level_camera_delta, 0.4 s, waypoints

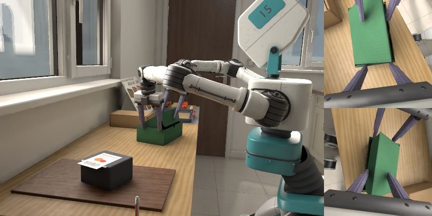R 43 257 1392, -27 96 -10, -88 -20 44, 67. L -40 295 1260, 9 98 20, 90 0 -44, 76. Base. Camera 1163, 1 16 99, 100 -3 0

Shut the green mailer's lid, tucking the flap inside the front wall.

R497506501500500500499 L499509500499500501501 B500500500
